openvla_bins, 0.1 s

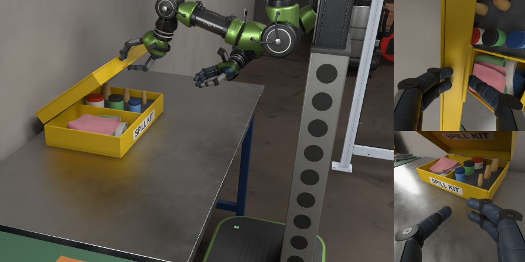R 14 -176 1722, -87 46 -18, -38 -41 83, 23, tips 0 -20 146, 12 19 147, -12 20 147. L -221 -226 1527, -81 40 44, 53 82 21, 21, tips 0 20 146, 12 -18 147, -12 -18 147. Base. Camera 713, 4 -90 -43

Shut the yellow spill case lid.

128 128 128 128 128 128 45 128 128 128 128 128 128 128 128 128 132 136 130 129 126 132 37 128 128 128 128 128 128 128 128 128 128 128 128
